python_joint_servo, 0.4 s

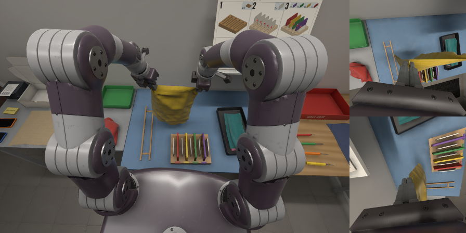R joints -16 27 -4 107 -3 34 -72, 505 -65 1154, 28 5 -96, -96 1 -28, 2. L joints 0 15 13 102 21 35 149, 502 143 1155, 28 -20 -94, -28 -95 12, 6. Torso joints 814. Base. Head 5 57. Camera 12 6 1677, 54 4 -84, 8 -100 0
right.servo_j([-0.285, 0.466, -0.071, 1.859, -0.048, 0.598, -1.249])
right.gripper.move(0.002)
left.servo_j([-0.004, 0.268, 0.227, 1.778, 0.359, 0.608, 2.606])
left.gripper.move(0.006)
torso.move(0.814)
base.move(0.000, 0.000, 0.000)
head.move(0.080, 0.998)

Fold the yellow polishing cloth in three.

right.servo_j([-0.283, 0.464, -0.071, 1.861, -0.046, 0.597, -1.253])
right.gripper.move(0.001)
left.servo_j([-0.004, 0.268, 0.226, 1.778, 0.354, 0.608, 2.609])
left.gripper.move(0.000)
head.move(0.081, 0.998)
